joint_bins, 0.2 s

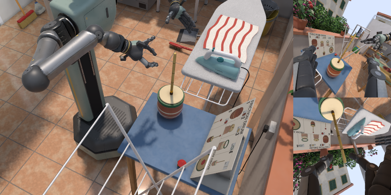R joints 108 57 -79 133 -58 -4 48, 514 -65 455, 54 58 -61, -63 76 18, 40, tips 0 -33 145, 23 103 129, 0 25 146, -23 101 131. L joints 10 116 -49 134 38 22 -164, 467 258 414, 63 -77 -7, -70 -60 39, 126, tips 0 76 145, 23 -74 147, 0 -74 147, -23 -74 147. Torso joints 792. Base. Camera 1017 -853 1364, -35 50 -79, 83 56 -1

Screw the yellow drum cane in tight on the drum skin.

143 115 123 115 113 146 68 77 128 126 130 128 129 128 128 141 132 128 129 127 128 128 128 128 128 128 128 255 128 128 128 128 128 128 128 128 128 128 128 128 128 128 128 128
